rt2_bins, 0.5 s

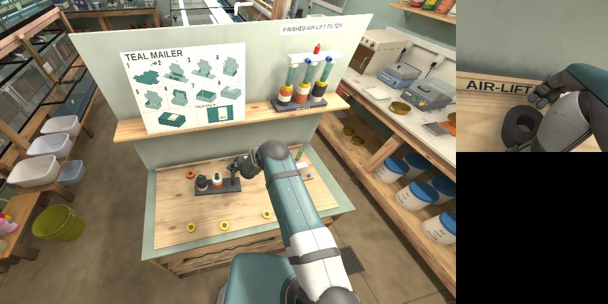R 651 306 917, 10 42 -90, 100 -4 9, 68, tips 15 5 124, 21 88 125, 4 89 125. Base. Head 14 49. Camera 16 191 1808, 63 15 -76, 23 -97 0

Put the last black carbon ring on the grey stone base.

0 128 128 125 128 129 129 90 128 133 128 128 124 128 128 123 128 128 128 128 128 128
